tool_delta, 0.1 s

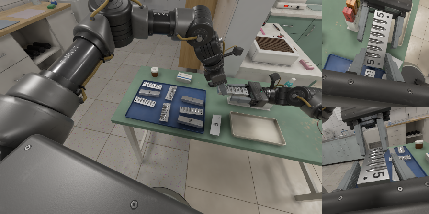R 307 400 408, -99 0 12, 12 0 99, 68. L 266 382 413, 54 84 -7, -12 0 -99, 40. Camera 563, 0 78 63, 100 0 0

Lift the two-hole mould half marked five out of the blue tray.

R500500500500500500460 L500500499500500500490
